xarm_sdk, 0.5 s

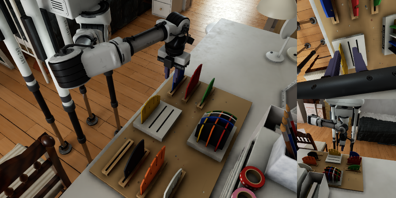R 574 30 189, 1 -1 -100, 100 -5 1, 28. Base. Camera 828 -584 773, -34 59 -73, 86 51 1
arm.set_servo_cartesian([574.3, 29.8, 188.9, 179.6, 0.7, 87.3])
arm.set_gripper_position(218)
base.move(0.0, 0.0, 0.0)

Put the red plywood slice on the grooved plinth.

arm.set_servo_cartesian([622.6, 144.8, 187.7, 179.6, 0.0, 87.2])
base.move(-0.1, 0.1, 0.0)
